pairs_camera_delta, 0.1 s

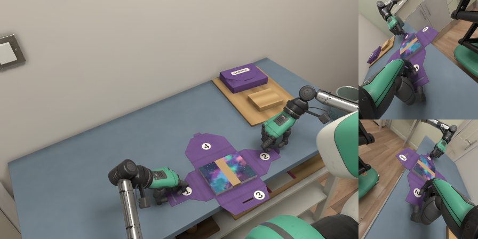R 327 104 1071, 2 77 63, -90 29 -32, 18, tips 17 24 107, 17 70 108, 6 43 74, -10 40 66, -21 39 60. L -20 248 977, 17 71 68, -89 41 -21, 18, tips 17 -24 106, 17 -70 107, 6 -44 74, -10 -40 66, -21 -39 60. Base. Camera 822, -8 -75 -66

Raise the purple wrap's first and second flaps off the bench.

R: position x=+4 y=+3 z=+6 rotation rx=-0.8 ry=-0.8 rz=+1.0 grip=+1 thumb thumb_x=+0 thumb_y=-1 thumb_z=+0 index index_x=+0 index_y=+0 index_z=+0 middle middle_x=+0 middle_y=+0 middle_z=+0 ring ring_x=+0 ring_y=+0 ring_z=+0 little little_x=+0 little_y=+0 little_z=+0 | L: position x=+1 y=+2 z=+3 rotation rx=+0.0 ry=+0.3 rz=-0.3 grip=-1 thumb thumb_x=+0 thumb_y=-1 thumb_z=+1 index index_x=+0 index_y=+0 index_z=+0 middle middle_x=+0 middle_y=+0 middle_z=+1 ring ring_x=+0 ring_y=+1 ring_z=+0 little little_x=+1 little_y=+0 little_z=+0 | base forward=+0 left=+0 turn_left=+0.0
